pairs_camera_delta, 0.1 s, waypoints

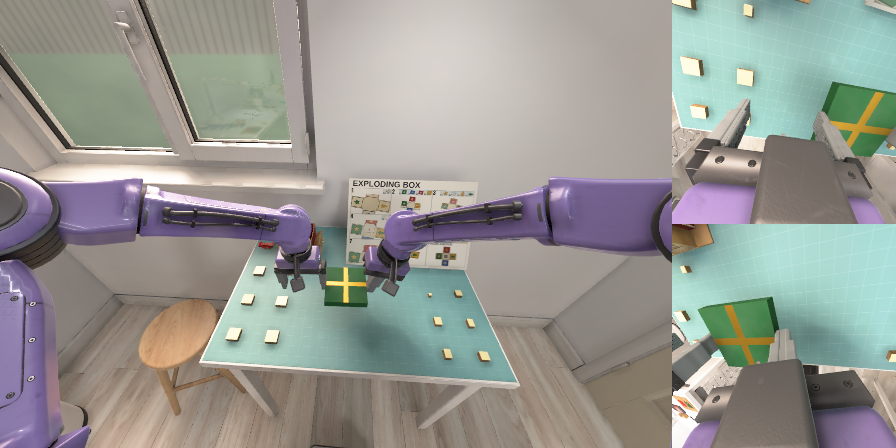R 90 160 586, -25 70 67, 97 21 15, 0. L -84 154 591, 3 72 69, 100 0 -5, 92. Base. Camera 625, 0 -77 -64

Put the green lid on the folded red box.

R: position x=-42 y=-25 z=+15 rotation rx=+0.4 ry=-0.9 rz=+0.5 grip=+1 | L: position x=-35 y=-24 z=+14 rotation rx=-0.2 ry=+0.2 rz=-0.4 grip=+2 | base forward=+0 left=+0 turn_left=+0.0
